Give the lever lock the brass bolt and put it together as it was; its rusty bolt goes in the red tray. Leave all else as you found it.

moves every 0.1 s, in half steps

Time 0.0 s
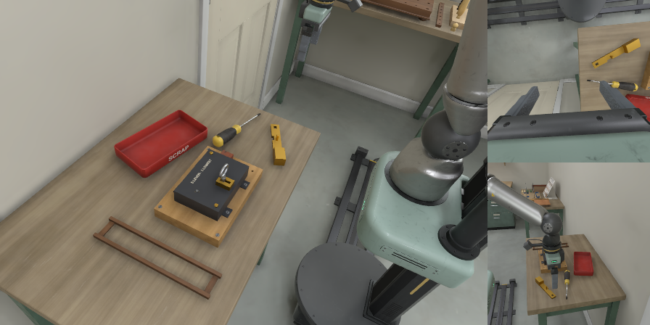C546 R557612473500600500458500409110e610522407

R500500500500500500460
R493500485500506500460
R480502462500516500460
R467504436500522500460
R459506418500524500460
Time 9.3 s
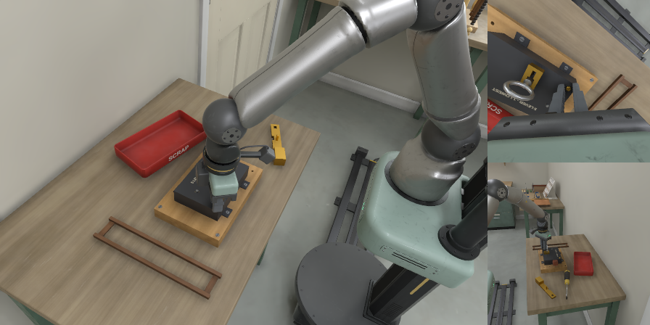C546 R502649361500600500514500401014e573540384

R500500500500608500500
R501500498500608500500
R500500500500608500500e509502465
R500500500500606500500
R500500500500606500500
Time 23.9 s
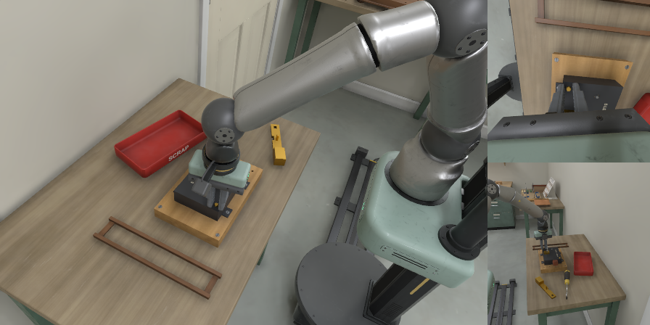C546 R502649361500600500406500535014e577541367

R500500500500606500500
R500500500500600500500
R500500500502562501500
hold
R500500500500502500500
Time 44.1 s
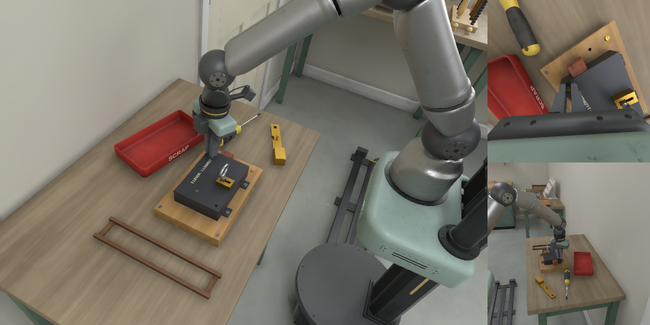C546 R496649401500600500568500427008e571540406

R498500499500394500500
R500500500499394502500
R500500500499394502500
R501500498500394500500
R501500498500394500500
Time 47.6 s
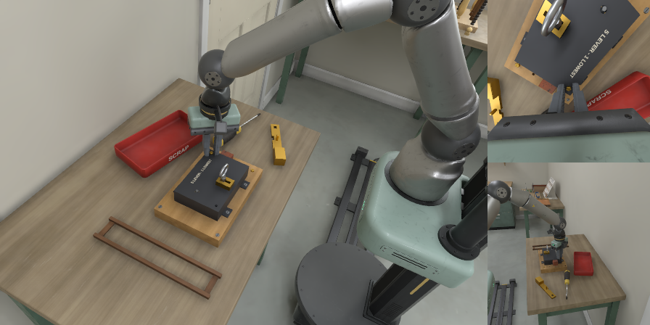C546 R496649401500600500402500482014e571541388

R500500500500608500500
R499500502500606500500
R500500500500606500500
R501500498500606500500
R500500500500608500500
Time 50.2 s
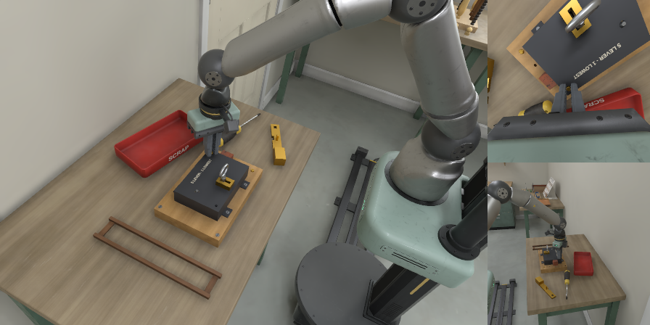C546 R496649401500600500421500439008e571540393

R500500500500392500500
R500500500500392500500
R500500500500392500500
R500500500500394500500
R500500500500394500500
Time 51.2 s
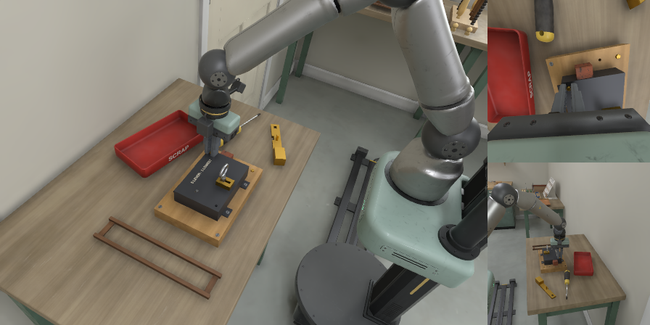C546 R496649401500600500591500458008e571541409

R500500500500392500500
R500500500500392500500
R500500500500394500500
R500500500500394500500
R500500500500392500500
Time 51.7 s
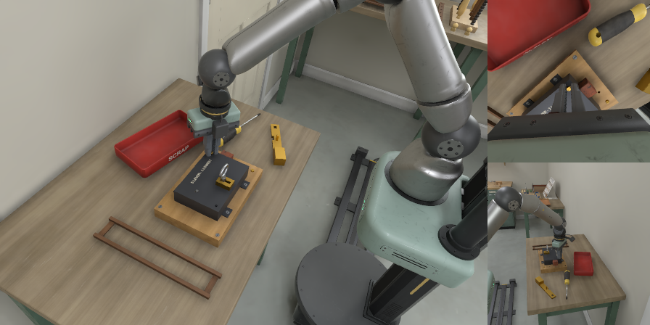C546 R496649401500600500583500556008e571543418

R500500500500392500500
R500500500500400500510
R500500500500438500506
R500500500500488500500
R500500500500544500500
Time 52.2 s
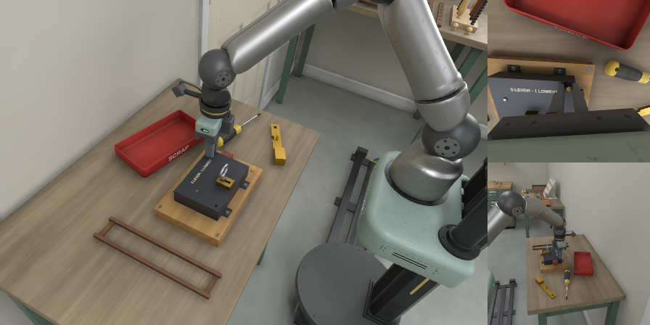C546 R496649401500600500530500595014e571545425

R501500498498586499500
R501500498498604499500
R500500500500608500500
R500500500502608501500
R500500500500608500500
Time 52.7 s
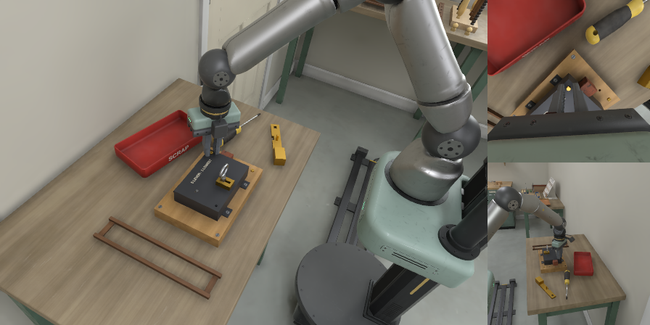C546 R496649401500600500595500532014e571542416

R500500500500608500500
R500500500500608500500
R500500500500606500500
R500500500500606500500
R500500500500606500500
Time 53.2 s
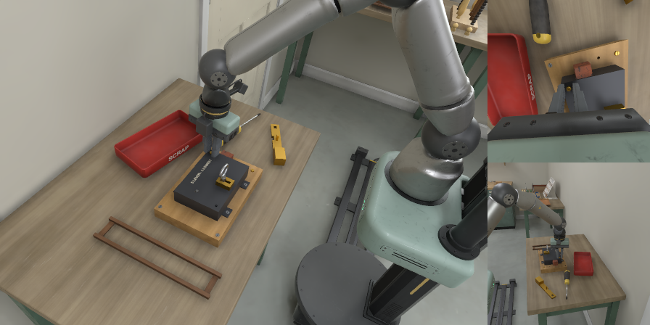C546 R496649401500600500583500444014e571540407

R500500500500608500500
R500500500500608500500
R500500500500606500500
R500500500500606500500
R500500500500608500500
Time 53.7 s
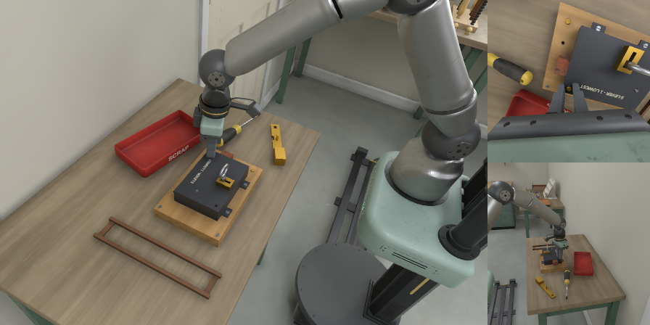C546 R496649401500600500484500401014e571540399

R500500500500608500500
R500500500498606499500
R500500500498606499500
R500502500500608500500
R500500500502608501500
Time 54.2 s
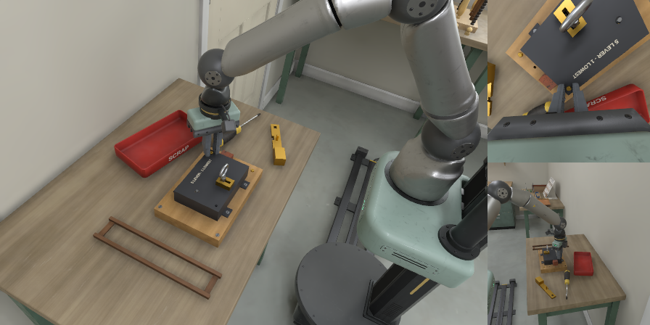C546 R496649401500600500407500463014e571540391

R500500500500606500500e498506460
R500500500500606500500
R498500499500606500500
R500500500500608500500
R500500500500608500500
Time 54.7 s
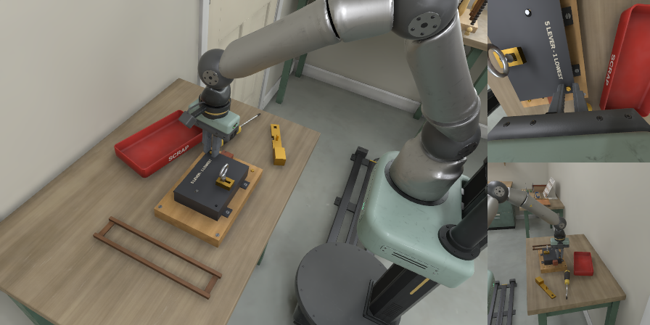C546 R496649401500600500420500560014e570543381

R500500500500608500500
R500500500500600500500
R500500500500560500500
R500500500500520500500
hold
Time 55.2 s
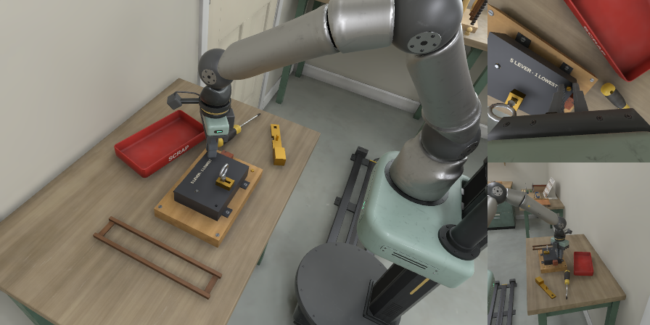C546 R496649401500600500477500597014e570545375

hold
R500500500500500500486
hold
hold
hold
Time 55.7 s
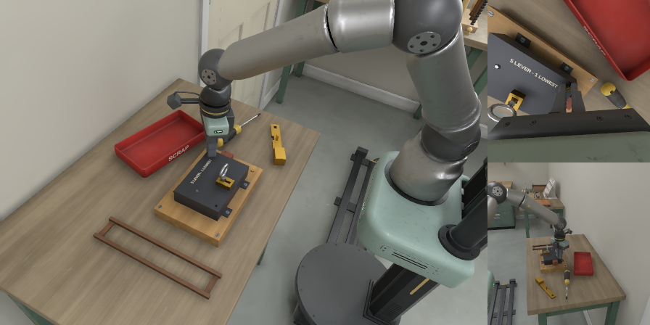C546 R496649401500600500477500597008e570545375

R500500500500492500500
R500502500500454500500
R500502500502412501500
R500502500500396500500
R500502500500392500500
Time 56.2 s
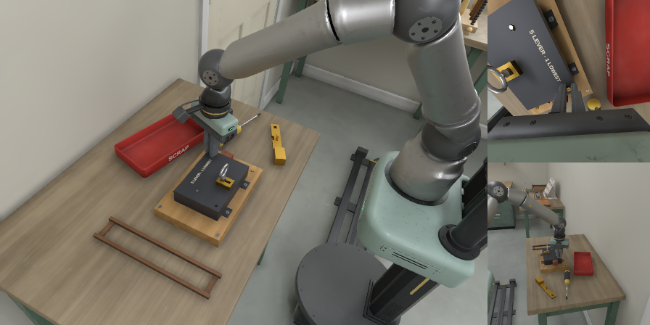C546 R496649401500600500422500563008e570543380

R500502500500392500500
R500502500500392500500
R500502500500394500500
R500502500500394500500
R500502500500392500500
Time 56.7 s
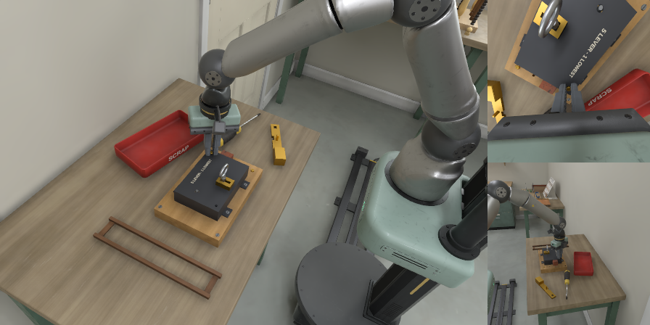C546 R496649401500600500406500466008e571540389

R500502500500392500500
R500502500501394498500
R500502500501394498500
R500502500500392500500
R500500500498392499500
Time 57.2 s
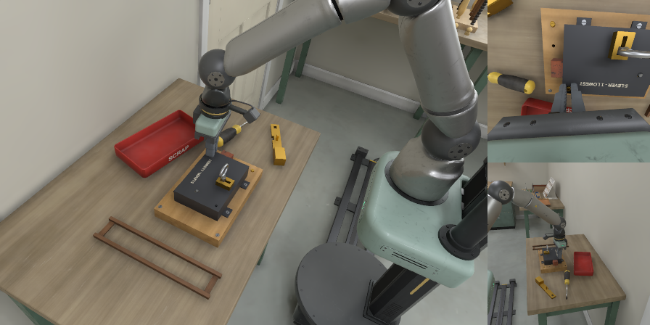C546 R496649401500600500481500402008e571540397

R500502500498394499500
R500502500500394500500
R500502500500392500500
R500500500500392500500
R500500500500392500500
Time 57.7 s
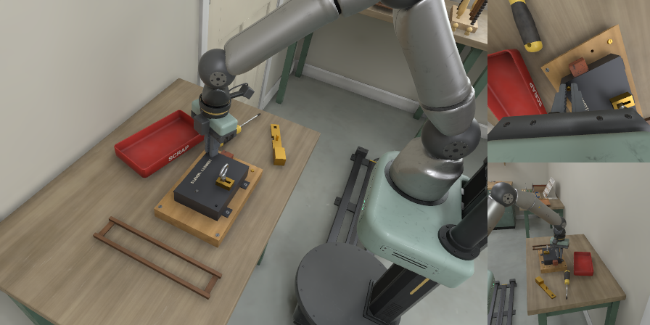C546 R496649401500600500574500433008e571540406

R500500500500392500500
R500500500500394500500
R500500500500394500500
R500500500500392500500
R500500500500392500500
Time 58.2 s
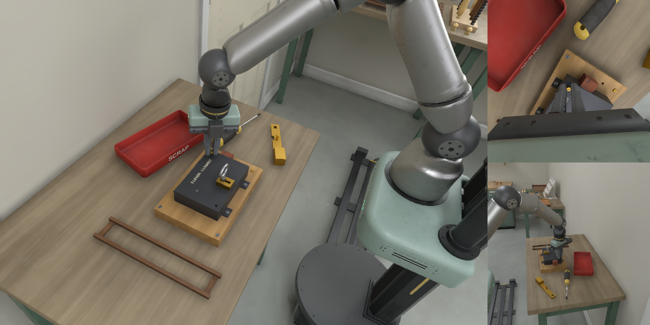C546 R496649401500600500596500529008e571542415

R501500498500394500500
R501500498500394500500e499510526
R501500498498392499500
R500500500498400499510
R500500500500438500506
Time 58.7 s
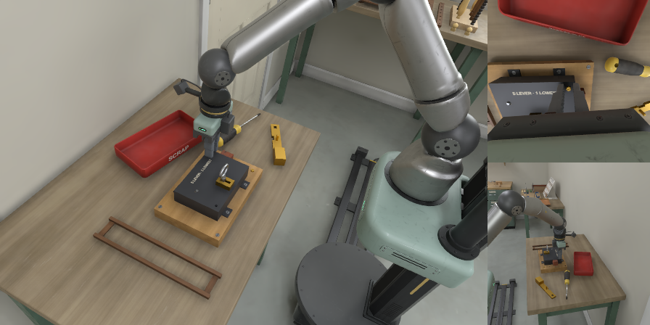C546 R496649401500600500532500595018e571545424

hold
hold
R500502500500508500500
R500502500500546500500
R500500500500586500500
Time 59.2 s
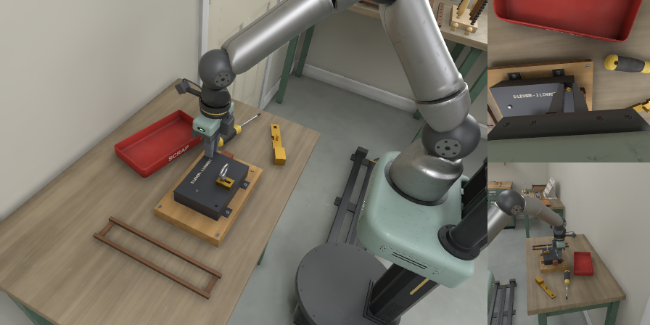C546 R496649401500600500550500587014e571545423

R501498498500604500500
R500498500500608500500
R500500500500608500500
R500500500500606500500
R500500500500606500500
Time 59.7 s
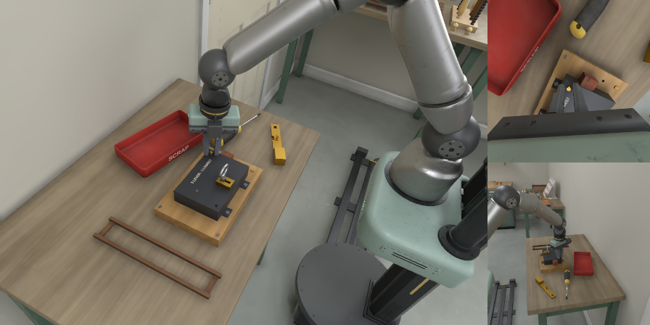C546 R496649401500600500600500502014e571542414

R500500500500608500500
R500500500500608500500
R500500500500606500500
R500500500500606500500
R500500500500608500500
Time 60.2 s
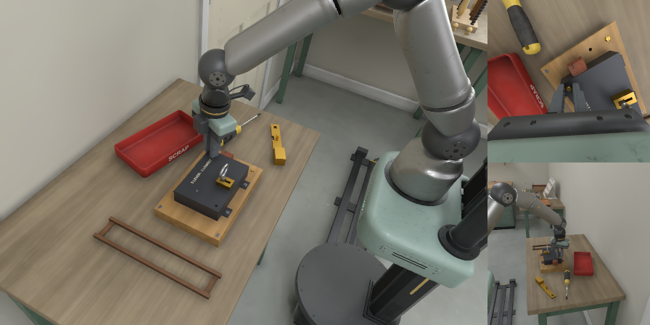C546 R496649401500600500553500416014e571540405

R500500500500608500500
R500500500500608500500
R500500500500606500500
R500500500500606500500
R500500500500606500500
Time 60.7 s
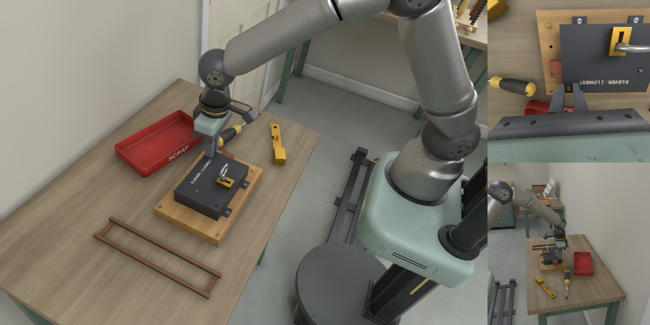C546 R496649401500600500455500411014e571540397

R500500500500608500500
R500502500500608500500
R500502500500606500500
R501500498500606500500
R500498500500608500500
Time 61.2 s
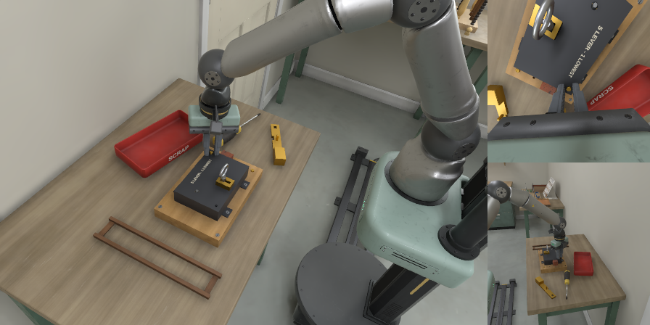C546 R496649401500600500400500493014e571541389

R500500500500606500500
R500500500500606500500
R500500500500608500500e497510459
R500500500500608500500
R500500500502606501500
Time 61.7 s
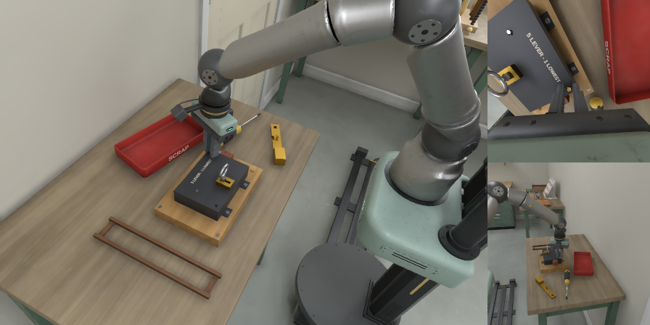C546 R496649401500600500434500575014e570543379

R501502503502600501500
R500500500500562500500
R500500500
R500500500500502500500
hold
R500500500500500500486
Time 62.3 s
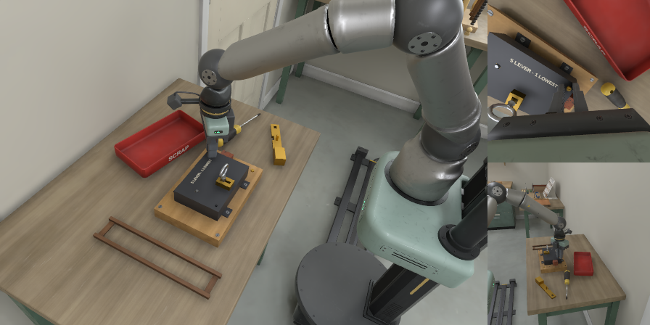C546 R496649401500600500477500597014e570545374

hold
hold
hold
R500500500500492500500
R500500500500454500500
